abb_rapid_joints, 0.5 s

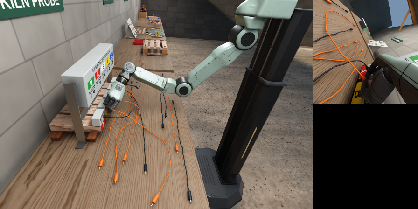R joints 0 36 76 48 -84 -92, 763 162 75, 47 18 -87, -3 98 19, 1, tips 24 41 130, 24 68 130, 8 54 76, -13 52 68. Torso joints 610. Base. Camera 535 939 622, -3 -85 -53, -100 0 6
MoveAbsJ [0.1,35.6,76.4,47.7,-83.8,-92.0], vmax, fine, tool0;
g_MoveTo 0.7;
Set_thumb [23.9,41.1,129.7];
Set_index [24.5,68.1,130.4];
Set_middle [8.2,53.7,75.9];
Set_ring [-13.5,51.9,67.6];
Set_torso [610.3];
Set_base [0.0,0.0,0.0];

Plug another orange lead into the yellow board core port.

MoveAbsJ [0.2,36.3,75.2,47.7,-83.3,-92.4], vmax, fine, tool0;
g_MoveTo 0.0;
Set_thumb [24.2,42.1,129.8];
Set_index [24.5,67.1,130.3];
Set_middle [8.2,53.5,76.2];
Set_ring [-13.5,51.9,67.7];
Set_base [0.2,0.0,0.0];
